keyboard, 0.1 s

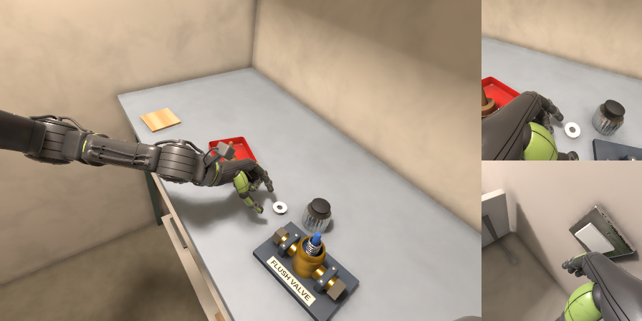R 283 147 104, 61 7 79, 78 -25 -58, 96, tips 15 -12 123, 21 106 124, 4 106 125, -13 107 122, -28 104 102. L 80 486 411, 65 70 -30, -42 0 -91, 34, tips 15 -13 125, 15 -80 126, 6 -43 74, -10 -40 66, -22 -39 59. Camera 1359, 4 67 74, 100 -6 0

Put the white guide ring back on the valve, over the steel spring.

L> a2 f6 w9 j1 x1
